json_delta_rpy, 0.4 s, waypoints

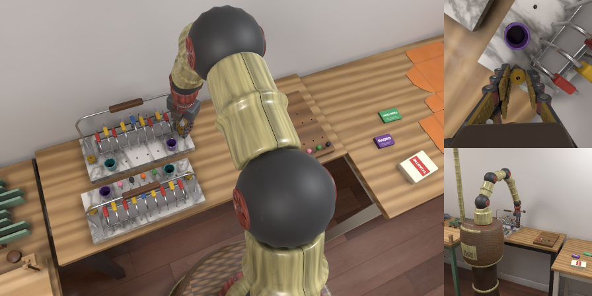R 636 10 30, 5 3 -100, 71 70 6, 25. Base. Camera 85 142 1005, 40 -22 -89, -30 -95 10

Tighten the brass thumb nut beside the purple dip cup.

{"arm": {"position": {"x": -1.4, "y": -0.5, "z": -0.8}, "rotation": {"roll": 1.2, "pitch": 1.6, "yaw": -35.4}, "grip": 0.13}, "base": {"forward": 0.2, "left": 0.0, "turn_left": 0.0}}
